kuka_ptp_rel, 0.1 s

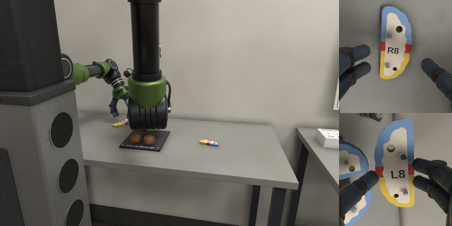R joints -16 -1 122 7 -110 9, 535 -75 202, 74 23 -64, 65 2 76, 40, tips 0 -29 145, 12 28 146, -12 28 146. L joints -8 31 57 39 -95 80, 622 79 50, 0 1 -100, -31 -95 -1, 60, tips 0 39 146, 12 -38 147, -12 -37 146. Torso joints 687. Base. Camera -474 -390 452, 93 19 -32, 20 -98 0

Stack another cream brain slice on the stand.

R: PTP_REL {A1 1.08, A2 -0.09, A3 -0.02, A4 5.28, A5 0.35, A6 7.30}
R: GRIP(25.2)
